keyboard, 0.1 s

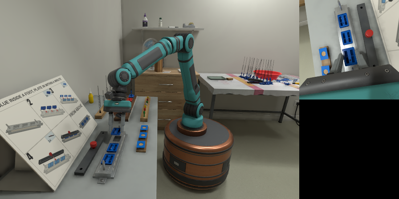R -136 365 646, -2 89 -46, -100 0 4, 37. Base. Camera 434, 0 33 94, 100 -1 0

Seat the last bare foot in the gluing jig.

> x6
